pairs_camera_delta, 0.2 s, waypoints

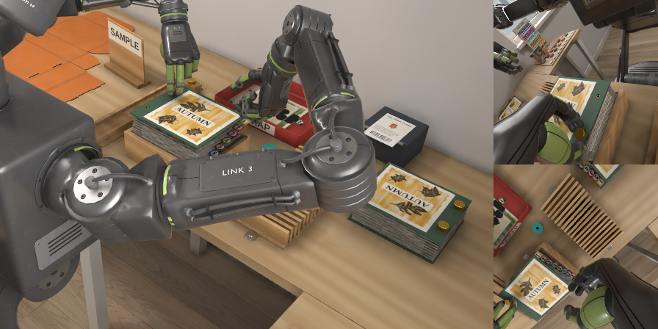R -13 -128 1154, -78 2 63, 32 87 37, 21, tips 15 29 124, 24 64 125, 6 65 125, -10 40 66, -21 39 60. L -165 -175 1368, -7 79 61, -28 -60 75, 17, tips 14 -31 124, 24 -63 126, 7 -63 125, -10 -43 56, -22 -42 51. Base. Camera 1632, 7 -78 -62

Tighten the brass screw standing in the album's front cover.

R: position x=+0 y=+0 z=+0 grip=-1 thumb thumb_x=+0 thumb_y=+0 thumb_z=+0 index index_x=+0 index_y=+0 index_z=-1 middle middle_x=+0 middle_y=+0 middle_z=+0 ring ring_x=+0 ring_y=+0 ring_z=-1 little little_x=+0 little_y=+0 little_z=+0 | L: position x=-1 y=-1 z=+1 rotation rx=+1.2 ry=-13.4 rz=-10.4 grip=+10 thumb thumb_x=+0 thumb_y=+4 thumb_z=+0 index index_x=+0 index_y=-7 index_z=-1 middle middle_x=+0 middle_y=-6 middle_z=+0 ring ring_x=+0 ring_y=+1 ring_z=+2 little little_x=+1 little_y=+0 little_z=+1 | base forward=+0 left=+0 turn_left=+0.0
